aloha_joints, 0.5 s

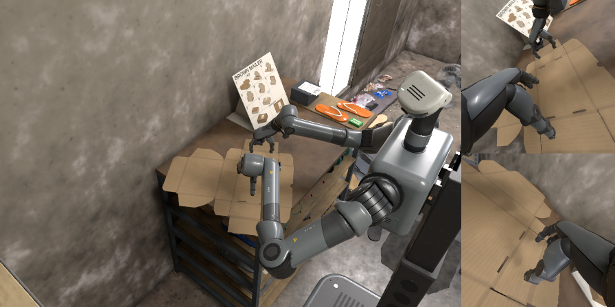R joints 27 25 -26 92 31 -67 6, 644 -136 44, 0 0 -100, 89 46 0, 47, tips 17 3 123, 27 90 125, 6 44 75, -13 40 67. L joints 32 56 -42 120 56 -61 13, 540 111 111, -1 1 -100, -69 72 1, 96, tips 17 13 122, 29 -106 123, 6 -107 125, -18 -107 121. Torso joints 717. Base. Camera -35 1011 1249, 44 -59 -68, -80 -59 0
[0.564, 0.975, -0.738, 2.091, 0.973, -1.072, 0.228, 1.00, 0.017, 0.013, 0.122, 0.029, -0.106, 0.123, 0.006, -0.107, 0.125, -0.018, -0.107, 0.121, 0.476, 0.428, -0.450, 1.599, 0.542, -1.172, 0.104, 0.49, 0.017, 0.003, 0.123, 0.027, 0.090, 0.125, 0.006, 0.044, 0.075, -0.013, 0.040, 0.067, 0.717, 0.000, 0.000, 0.000]

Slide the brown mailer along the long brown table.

[0.672, 0.739, -0.891, 1.749, 0.990, -0.944, -0.010, 1.00, 0.017, 0.013, 0.122, 0.029, -0.106, 0.123, 0.006, -0.107, 0.125, -0.018, -0.107, 0.121, 0.486, 0.412, -0.464, 1.542, 0.537, -1.130, 0.092, 0.50, 0.017, 0.003, 0.123, 0.028, 0.089, 0.125, 0.006, 0.043, 0.075, -0.013, 0.040, 0.067, 0.717, 0.000, 0.000, 0.000]
